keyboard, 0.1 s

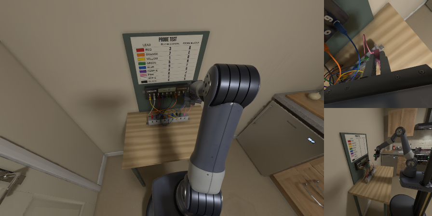R 218 538 582, 13 91 39, 96 -2 -28, 12. Base. Head -8 45. Camera 1609, 0 71 71, 100 0 0

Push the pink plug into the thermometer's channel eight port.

> a17 r1 w14 q6 x12
